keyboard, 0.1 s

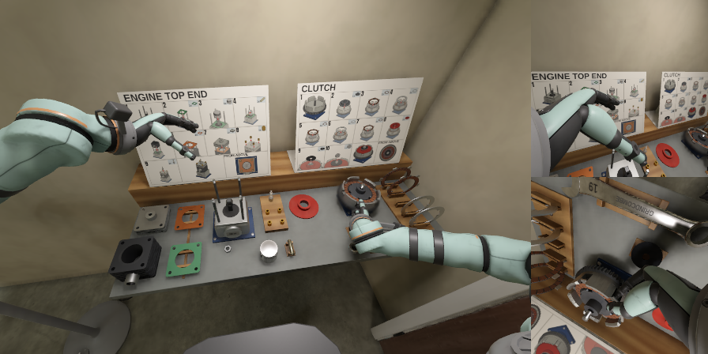R 320 546 413, 28 -5 96, 0 100 5, 2, tips 13 28 105, 14 48 105, 5 38 55. L -153 252 356, 76 62 17, 18 5 -98, 81, tips 13 10 103, 18 -89 104, 3 -89 105. Base. Camera 1447, 1 71 70, 100 -1 0

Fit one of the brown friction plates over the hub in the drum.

R> a1 s2 z4 middle 0 -1 2
